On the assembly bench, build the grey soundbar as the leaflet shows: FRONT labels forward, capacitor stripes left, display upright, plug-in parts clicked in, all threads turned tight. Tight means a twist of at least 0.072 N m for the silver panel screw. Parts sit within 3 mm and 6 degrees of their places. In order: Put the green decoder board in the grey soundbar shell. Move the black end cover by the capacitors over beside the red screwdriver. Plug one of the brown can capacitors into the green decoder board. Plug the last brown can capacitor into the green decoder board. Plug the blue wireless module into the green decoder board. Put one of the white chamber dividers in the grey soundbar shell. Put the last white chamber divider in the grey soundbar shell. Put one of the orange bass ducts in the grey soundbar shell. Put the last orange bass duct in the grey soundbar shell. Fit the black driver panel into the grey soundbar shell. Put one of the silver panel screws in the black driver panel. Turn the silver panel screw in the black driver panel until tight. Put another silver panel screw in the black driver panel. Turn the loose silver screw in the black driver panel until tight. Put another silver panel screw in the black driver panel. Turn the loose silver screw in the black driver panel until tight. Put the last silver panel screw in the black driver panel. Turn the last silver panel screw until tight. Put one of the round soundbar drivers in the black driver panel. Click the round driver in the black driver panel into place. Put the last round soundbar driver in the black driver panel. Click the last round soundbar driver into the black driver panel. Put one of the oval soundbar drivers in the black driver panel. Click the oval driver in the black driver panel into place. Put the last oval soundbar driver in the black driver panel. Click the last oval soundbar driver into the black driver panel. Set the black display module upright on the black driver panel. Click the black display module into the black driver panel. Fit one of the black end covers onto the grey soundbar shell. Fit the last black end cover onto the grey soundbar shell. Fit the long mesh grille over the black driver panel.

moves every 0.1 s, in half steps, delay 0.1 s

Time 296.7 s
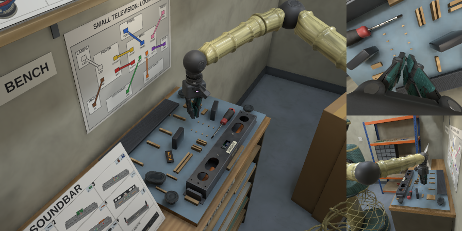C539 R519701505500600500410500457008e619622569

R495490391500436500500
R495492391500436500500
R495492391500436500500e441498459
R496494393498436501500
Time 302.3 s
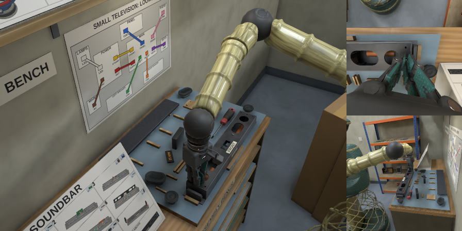C539 R516703425499600499413499451008e576613525

R511502503502604499500e504480495
R512502501502602499500e504480495
R511502499502602499500
R510502497502602499500
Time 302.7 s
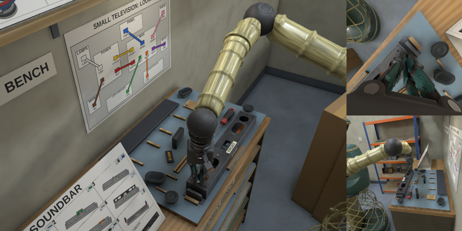C539 R519703426499600500403500526008e577608524

R509502495500604500500
R508502493500602500500
R507502492499602498500
R504502491501602497500
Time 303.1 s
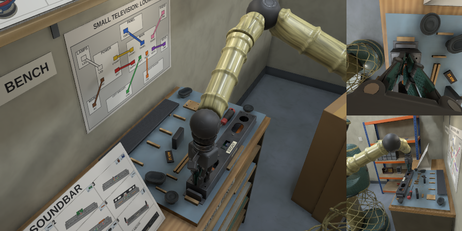C539 R520703424499600499449500586008e578601520

R503502489502602499500
R501502490502604499500
R499502489500606500500
R497502490500606500500e502466467
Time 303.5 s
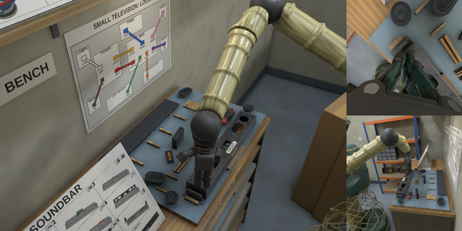C539 R521703422500600499533501595008e578592513

R495502491500608500500e502466465
R493502492500610500500e503462460
R492502493502612499500e505458454
R490502494502612499500
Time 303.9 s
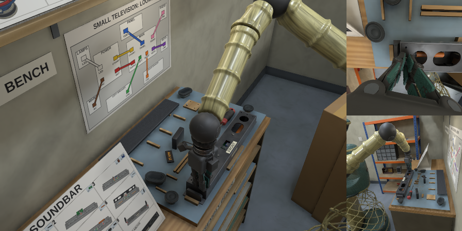C539 R519703420500600499591500540008e579584505

R489502497500612500500
R488502499501600502500
R493502499501556502500
R497502499500518500500
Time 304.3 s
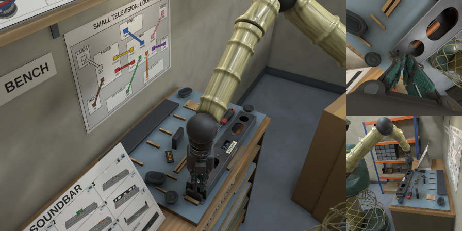C539 R517703420500600500599500486008e581577496

hold
hold
R500502500500498500510
R500502500500498500507
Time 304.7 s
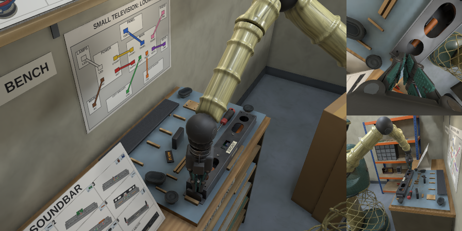C539 R517703420500600499599500484008e581577496

hold
hold
hold
hold
R502502499500484500500
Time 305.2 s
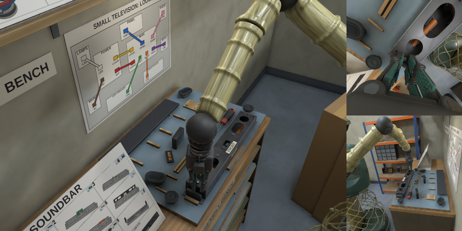C539 R517703420500600500599500484014e581577496

R506502499500440500500
R509502500500400500500
R511502503498386501500
R512500505500386500500
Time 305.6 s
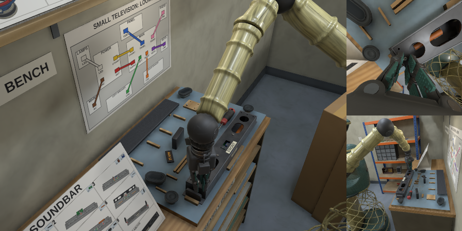C539 R519703420500600500590501543015e579583504

R510500506500388500500
R506500506500390500500
R505502509499392498500
R504502512499394498500
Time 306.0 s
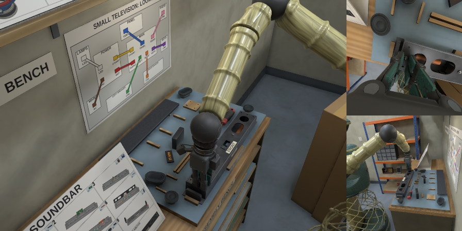C539 R521703422500600500529500596015e578593513

R501500511500394500500
R499500510498396501500
R496502509500398500500
R494500510500398500500
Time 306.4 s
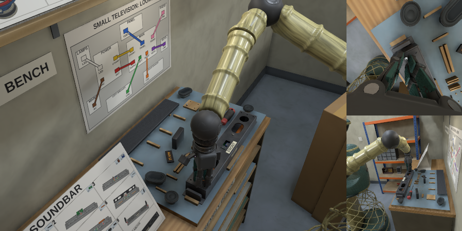C539 R520703424500600500454500589015e578601520

R494500506500398500500
R491502505500398500500
R491500505500398500500
R490500503500396500500
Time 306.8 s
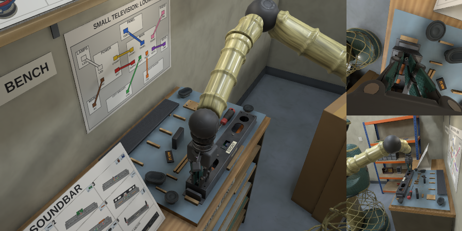C539 R519703426500600500409500541015e577607524

R490500499500396500500
R489502497500398500500
R489500497500398500500
R491500496500398500500
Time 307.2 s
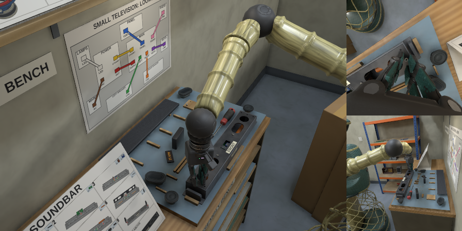C539 R517703426500600500406500466015e576613525

R493500492500396500500
R493500490500398500500
R494500489500398500500
R496500488500398500500
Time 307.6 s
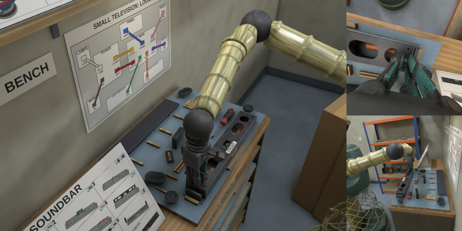C539 R515703424500600500455500410015e574618525

R499500489500396500500
R502500487500394500500e492530502
R505500488500394500500e494526501
R505502488498394501500
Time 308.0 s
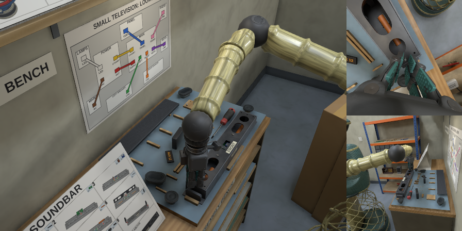C539 R515703422500600500532500405015e573623524

R506502490500406500485
R504502495500446500500
hold
R500500500500498500500
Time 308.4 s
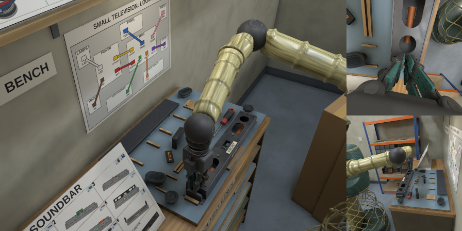C539 R516703420500600500576500435008e572625524

R498500501500514500500
R496500505500554500500
R493500508500590500500
R494500510500604500500
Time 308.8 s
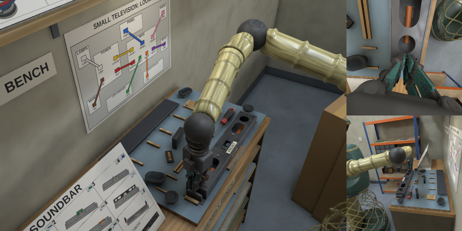C539 R515703421500600500548500412008e573623524

R497500511500606500500e506484503
R499500512500606500500e505490504
R501500511502604499500
R503500510502602499500
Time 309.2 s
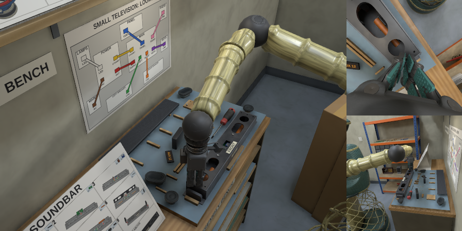C539 R515703423499600499481499402007e574619525

R507500508500602500500
R507500508500602500500
R508500507499602498500
R510500506499604498500
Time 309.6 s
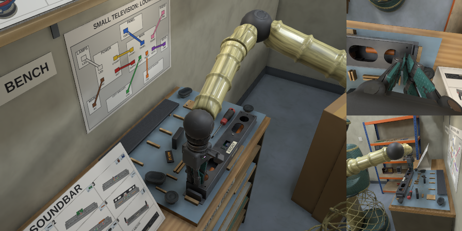C539 R516703425499600500413499450008e576614525

R511500503500604500500e506482499
R512500501500604500500e507478496
R511502499499604498500e505476493
R512502496499602498500e504474491
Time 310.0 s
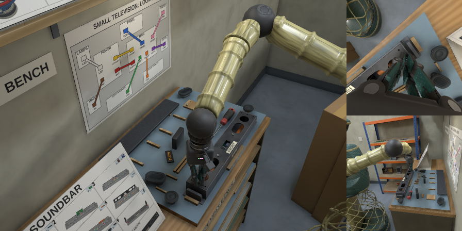C539 R518703426500600500403500525008e577609524

R511502494500602500500e505470488
R510502493500602500500e503470485
R509502491499602498500
R506502490500604500500
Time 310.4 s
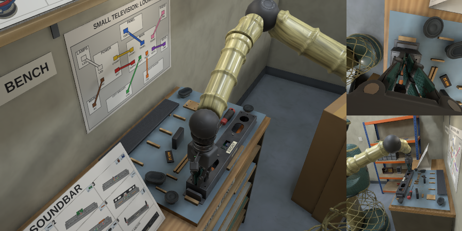C539 R520703424500600500447500585008e578602521

R506502490500604500500
R503502489499604498500
R499502489500606500500
R496502488500606500500
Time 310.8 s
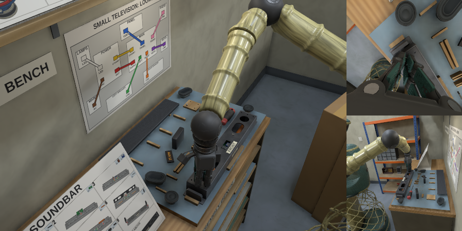C539 R521703422500600500512500599008e578594514

R494502489500608500500
R493502490500610500500
R491502491500610500500
R490502494500612500500
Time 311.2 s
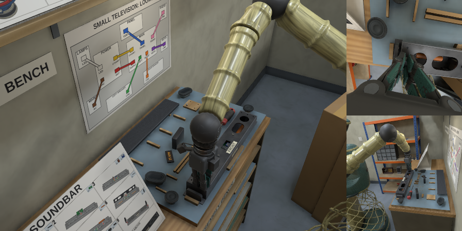C539 R520703420500600500580500560008e579585505

R489502497500616500500e506464456
R487502498500604500500e505468459
R493502499500560500500
hold
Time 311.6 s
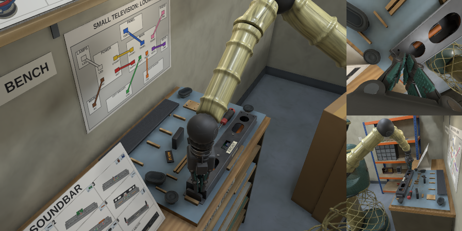C539 R517703420500600500599500486008e580578498

hold
R500502500500500500510
R500502500500500500507
hold
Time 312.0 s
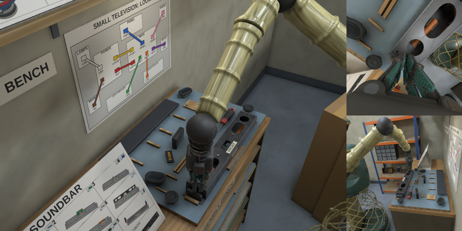C539 R517703420500600500599500484016e580578497

hold
R500502500500496500500
R504502500500462500500
R509502500500416500500
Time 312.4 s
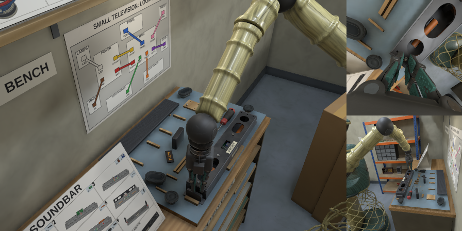C539 R517703420500600500599500488015e580579499

R513502502500390500500
R512500505500386500500
R510500506500388500500
R507500508500390500500
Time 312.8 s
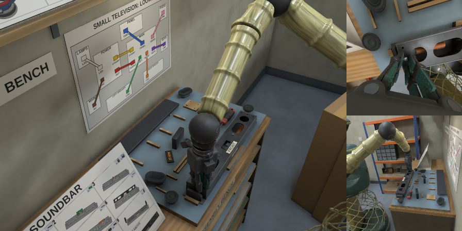C539 R520703420499600500579501561015e579588509

R505500509500390500500
R505502509500392500500
R503500510500394500500
R501500511499396498500
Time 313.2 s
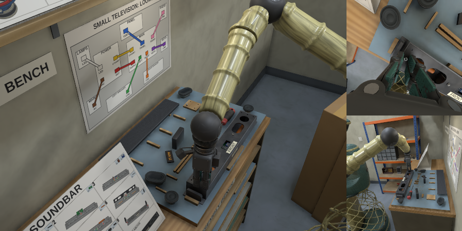C539 R521703422499600500510500599015e578597517

R497500511500396500500
R494500510500398500500
R495500507500398500500
R494502506500398500500
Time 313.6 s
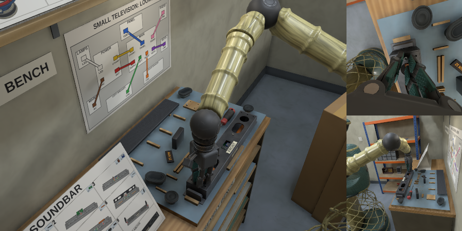C539 R520703425500600500438500578015e578604522

R491500505500398500500
R490500503500398500500
R488500499500398500500
R490502499500398500500
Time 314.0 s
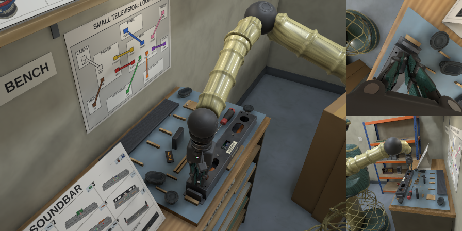C539 R518703426500600500400500504015e577610524

R489500497500398500500
R491500496500398500500
R492500493500398500500
R493500492500398500500e492530502
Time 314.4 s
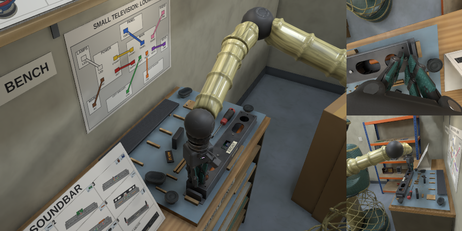C539 R516703425500600500425500433015e575615525

R493500492500398500500
R495500491500396500500
R498500488498396501500
R500500487500396500500
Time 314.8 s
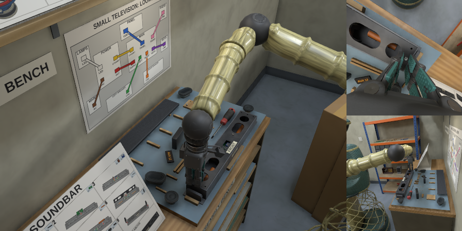C539 R515703423500600500483500401015e574621525

R501500488500394500500
R505502488500392500500
R508502489500394500485
R505502493500426500500
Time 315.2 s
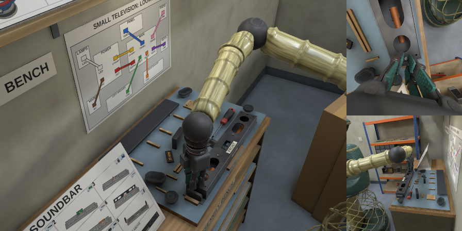C539 R515703421500600500558500419015e572624524

R503502496500468500500
hold
R500500500500502500500
R497500504500532500500
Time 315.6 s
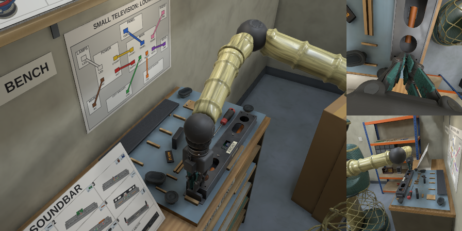C539 R516703420500600500576500435008e572624524

R494500506500574500500e502498504
R496500509500600500500
R497500511500606500500
R499500510500606500500
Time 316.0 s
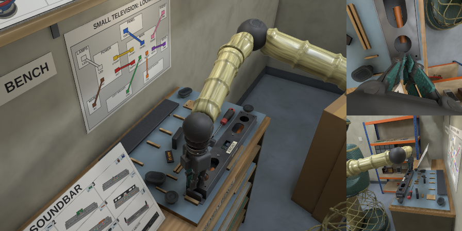C539 R515703422500600499530500405008e573622525

R501500511502606499500
R503500510502604499500
R505500509500602500500
R507500508500602500500e506488503
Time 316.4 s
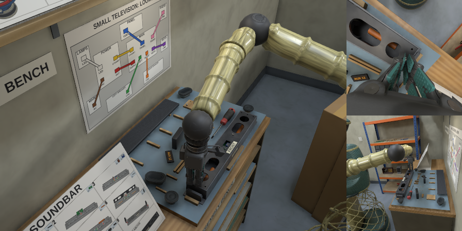C539 R515703424499600500454500411008e575617525

R508500507499604498500e506488503
R510500506499604498500
R509500504500604500500
R510500501500602500500
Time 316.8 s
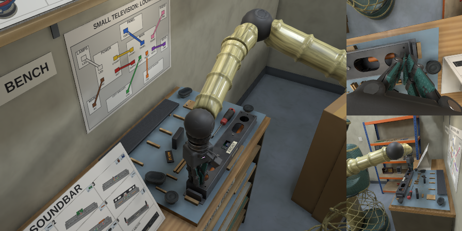C539 R517703426499600500403499477008e576613525

R511500499499602498500
R510500497500602500500
R511502494500604500500
R508502493499604498500e503478489
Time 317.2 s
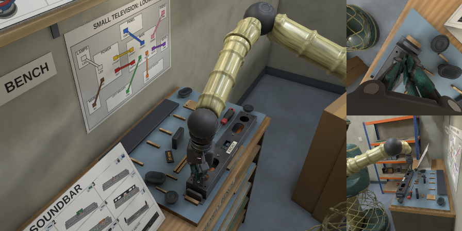C539 R519703425499600500409500542008e577606523

R507502492499602498500e502476487
R507502492500602500500e502472483
R504502491500604500500
R501502490500604500500
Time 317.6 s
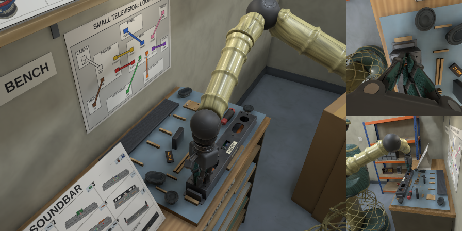C539 R521703423499600500474500597008e578600519

R499502489500604500500
R499502489500606500500
R497502490500608500500
R495502491500606500500
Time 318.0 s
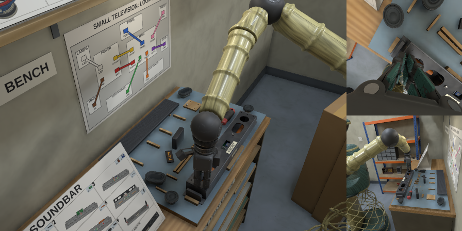C539 R521703421500600500541500591008e578592512

R492502493500610500500
R490502494500612500500
R489502497500612500500
R488502499500612500500e507464458
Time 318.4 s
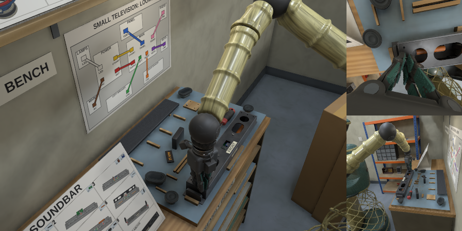C539 R518703420500600500597501523008e579583503

R491502500500584500500
R496502500500540500500
R500502500
hold
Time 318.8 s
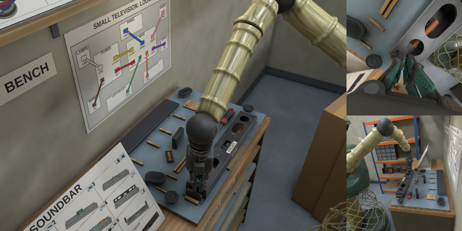C539 R517703420500600500599500484008e580579499

R500502500500498500510
R500502500500498500507
hold
R502504499500498500497
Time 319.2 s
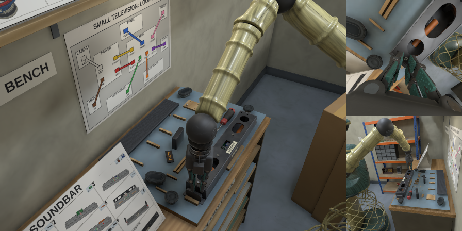C539 R517703420499600500599500484015e580579499

hold
R504502500500470500500
R509502500500424500500
R511500503500396500500
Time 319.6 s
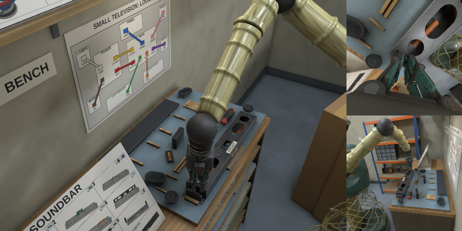C539 R518703420499600500600501500013e579582502

R512500505500386500500
R510500506500386500500
R508500507500390500500
R507500508500392500500
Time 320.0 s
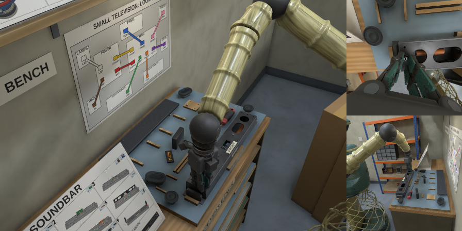C539 R520703421499600500568500574013e578591511

R505502509499392498500
R503500510499394498500
R500500509500394500500
R499502510498396501500
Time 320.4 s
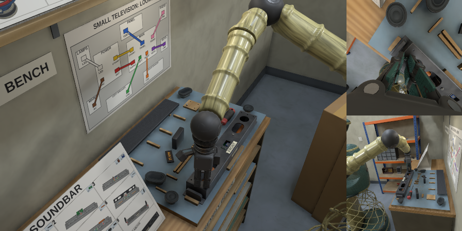C539 R521703423500600500484500599013e578599518

R496500509500398500500
R493500508500398500500
R492500507500398500500
R491500505500398500500
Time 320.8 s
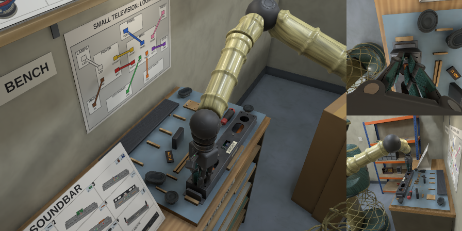C539 R520703425500600500427500568013e578606523

R491500505500396500500
R489500501500396500500
R490502499500398500500
R489500497500398500500
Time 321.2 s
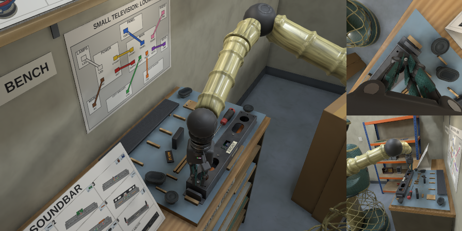C539 R518703426500600500400500498013e576612525

R491500496500398500500
R492500493500398500500
R492500493500398500500
R493500492500398500500e492530502
